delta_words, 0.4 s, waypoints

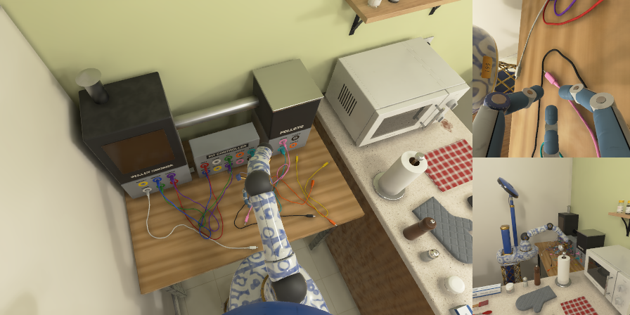R 47 1278 483, -24 64 -73, 20 77 61, 24, tips 0 -20 147, 17 10 147, -17 10 147. Base. Camera 1335, -1 87 49, 100 1 0

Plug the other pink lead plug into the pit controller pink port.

R left 13 down 16 near 41 tipaway 0 open 1t500500500i499500500m500500500 B500500500
